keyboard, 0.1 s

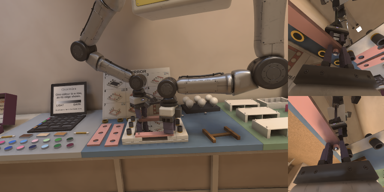R 81 306 652, -1 100 1, 40 0 92, 23. L -38 307 844, 0 100 0, -85 0 -52, 23. Base. Camera 361, -2 24 97, 100 8 0

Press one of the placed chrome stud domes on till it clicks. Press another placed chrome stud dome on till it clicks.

R> d1 r5 L> r6
